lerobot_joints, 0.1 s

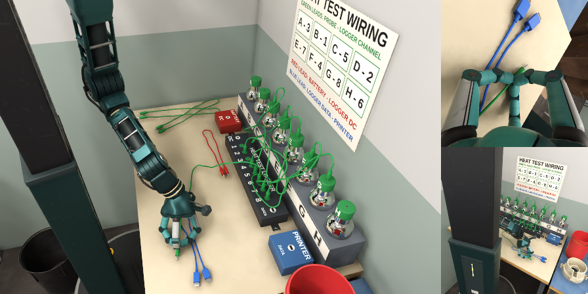R joints 82 -18 84 31 -38 69, 101 -268 7, -30 -49 -82, -95 11 28, 2, tips 0 -11 136, 5 3 133, -10 6 136. Torso joints 837. Base. Camera -55 -745 797, 39 65 -65, 86 -51 1
{"j1.pos": 81.6, "j2.pos": -18.4, "j3.pos": 83.8, "j4.pos": 31.1, "j5.pos": -37.8, "j6.pos": 69.1, "grip.pos": 1, "thumb_x.pos": 0.0, "thumb_y.pos": -10.5, "thumb_z.pos": 136.4, "index_x.pos": 5.3, "index_y.pos": 3.1, "index_z.pos": 133.3, "middle_x.pos": -9.6, "middle_y.pos": 5.5, "middle_z.pos": 136.2, "t1.pos": 836.5, "forward.pos": 0.0, "left.pos": 0.0, "turn_left.pos": 0.0}

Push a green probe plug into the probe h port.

{"j1.pos": 81.5, "j2.pos": -18.3, "j3.pos": 83.4, "j4.pos": 30.7, "j5.pos": -37.7, "j6.pos": 69.2, "grip.pos": 0, "thumb_x.pos": 0.0, "thumb_y.pos": -4.4, "thumb_z.pos": 132.8, "index_x.pos": 2.8, "index_y.pos": 1.1, "index_z.pos": 131.4, "middle_x.pos": -1.8, "middle_y.pos": 1.2, "middle_z.pos": 130.9, "t1.pos": 836.4, "forward.pos": 0.0, "left.pos": 0.0, "turn_left.pos": 0.0}
